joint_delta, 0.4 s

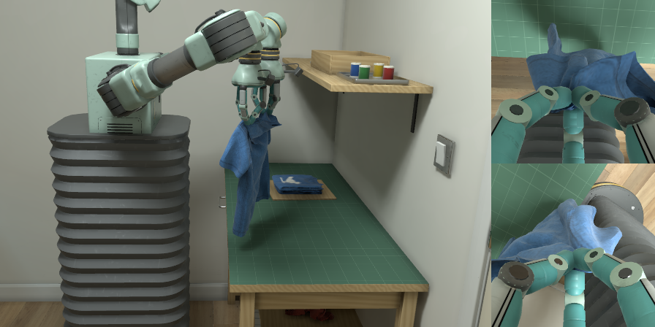R joints 121 39 -95 123 -98 109 46, 371 -151 420, 0 0 -100, -100 -4 0, 0, tips 0 -5 147, 6 3 148, -8 6 146. L joints 110 13 -86 96 -110 118 -12, 440 -3 420, 1 0 -100, 54 -84 0, 2, tips 0 7 147, 6 -6 148, -10 -6 145. Torso joints 449. Base. Camera 275 -1467 672, 7 96 -28, 100 -6 3

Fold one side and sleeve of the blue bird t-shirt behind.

R495518522541503507708537t500527481i465481469m530481475 L513438467398520476280531t500473482i469521471m530516477 B500500500
